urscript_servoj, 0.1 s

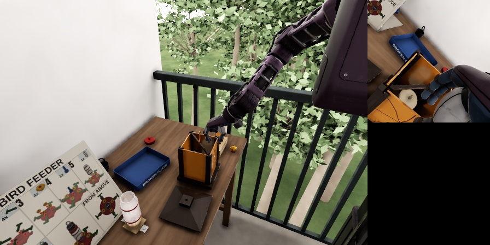R joints 52 53 -109 110 -1 -49 94, 393 -171 959, 0 0 -100, 98 18 0, 26, tips 13 20 104, 20 59 105, 5 59 105, -8 34 56, -18 33 50. Torso joints 921. Base. Camera 127 430 1450, 47 -70 -53, -84 -54 -4
servoj([0.9098, 0.9315, -1.9013, 1.9219, -0.0249, -0.8580, 1.6368])
rq_move(172)
set_thumb([0.013, 0.020, 0.104])
set_index([0.020, 0.059, 0.105])
set_middle([0.005, 0.059, 0.105])
set_ring([-0.008, 0.034, 0.056])
set_little([-0.018, 0.033, 0.050])
set_torso([0.921])
set_base([0.000, 0.000, 0.0000])

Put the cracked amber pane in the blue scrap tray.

servoj([0.8569, 0.8875, -1.8850, 1.8283, -0.0671, -0.8177, 1.6647])
rq_move(205)
set_thumb([0.013, 0.026, 0.104])
set_index([0.020, 0.055, 0.105])
set_middle([0.005, 0.054, 0.105])
set_little([-0.018, 0.033, 0.051])
